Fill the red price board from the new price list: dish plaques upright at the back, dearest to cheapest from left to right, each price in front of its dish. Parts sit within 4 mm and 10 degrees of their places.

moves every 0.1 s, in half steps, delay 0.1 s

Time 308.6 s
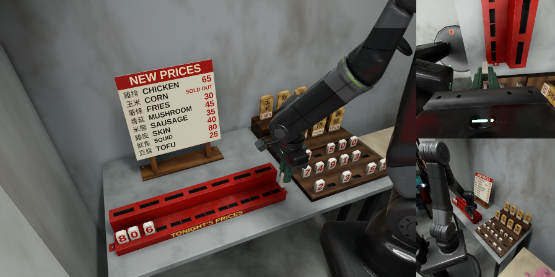C537 R544651394501600500467500594011e572513356

R388510471
R390512472
R390512472
R390512472
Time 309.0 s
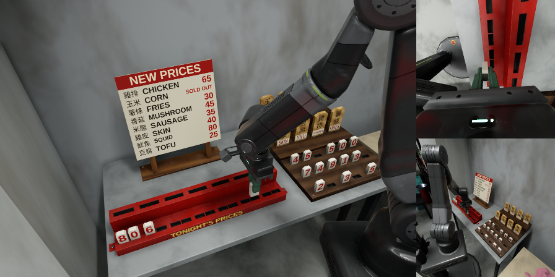C537 R517653386501600500467500594011e559517355

R390512472
R391512470
R391512470
R391512470
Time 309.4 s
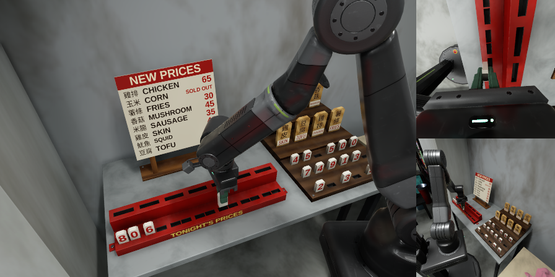C537 R496656381501600500467500594011e545524352

R391510473
R391510473
R396510473
R403510473
